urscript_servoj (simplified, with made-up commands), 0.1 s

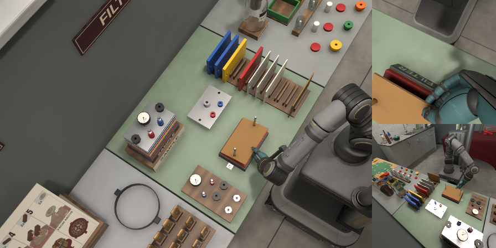R joints -19 21 45 114 -53 68 -68, 359 228 859, 84 -41 -35, -37 2 -93, 6, tips 14 34 103, 18 53 105, 2 53 106. Torso joints 430. Base. Camera 220 682 2215, 28 -28 -92, -83 -56 -8
servoj([-0.3317, 0.3686, 0.7894, 1.9949, -0.9243, 1.1878, -1.1788])
rq_move(236)
set_thumb([0.014, 0.034, 0.103])
set_index([0.018, 0.053, 0.105])
set_middle([0.002, 0.053, 0.106])
set_torso([0.430])
set_base([0.000, 0.000, 0.0000])

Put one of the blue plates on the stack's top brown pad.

servoj([-0.3441, 0.3479, 0.8046, 2.0236, -0.9062, 1.1897, -1.1524])
rq_move(199)
set_thumb([0.013, 0.025, 0.104])
set_index([0.018, 0.057, 0.105])
set_middle([0.003, 0.055, 0.106])
set_base([0.000, 0.000, 0.0001])
